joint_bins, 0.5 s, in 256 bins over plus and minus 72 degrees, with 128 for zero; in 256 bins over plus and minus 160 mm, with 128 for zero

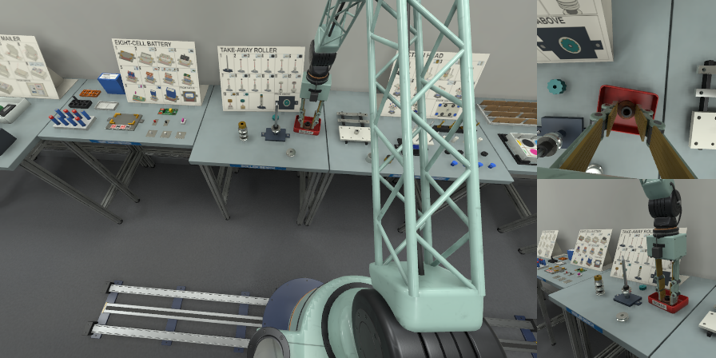R joints -5 54 93 0 33 -169, 873 79 34, 0 0 -100, -11 -99 0, 42. Torso joints 232. Camera 49 215 788, 53 4 -85, 8 -100 0

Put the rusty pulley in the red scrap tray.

128 128 128 128 128 128 77 128
